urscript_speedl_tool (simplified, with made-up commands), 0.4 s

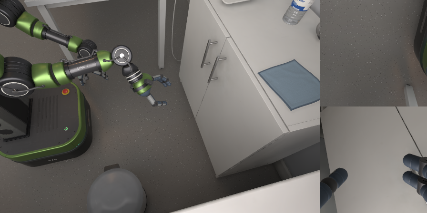R 26 676 442, 75 66 7, 13 -24 96, 67, tips 0 -41 145, 12 43 147, -12 43 147. L -379 910 687, 15 99 4, -96 16 -24, 126, tips 0 75 145, 12 -74 147, -12 -74 147. Camera 1304, 1 87 49, 100 -1 0

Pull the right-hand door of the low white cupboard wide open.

right: speedl(in_tool([-0.129, 0.091, 0.087, -0.35, -0.29, -0.52]), a=5)
right: rq_move(134)
right: set_thumb([0.000, 0.003, 0.001])
right: set_index([0.000, -0.005, 0.000])
right: set_middle([0.000, -0.005, 0.000])
left: speedl(in_tool([-0.002, -0.019, 0.002, 0.09, 0.00, 0.00]), a=5)
left: rq_move(0)
left: set_thumb([0.000, 0.000, 0.000])
left: set_index([0.000, 0.000, 0.000])
left: set_middle([0.000, 0.000, 0.000])
